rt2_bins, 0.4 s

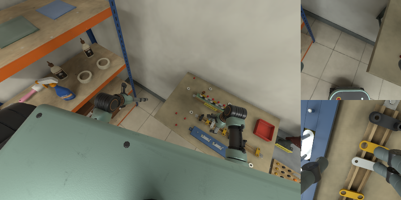R 419 -319 935, 0 1 -100, 100 4 0, 61, tips 0 -40 145, 12 39 147, -12 39 146. L 393 204 1095, 60 -17 -78, -2 -98 20, 126, tips 0 75 145, 12 -74 147, -12 -74 147. Base. Camera 113 18 1687, 44 13 -89, 29 -96 0

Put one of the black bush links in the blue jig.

0 152 146 122 127 129 70 130 128 128 128 128 128 128 128 128 128 128 128 128 128 128 128 0 128 128 128 128 128 128 128 128 128 128 128 128
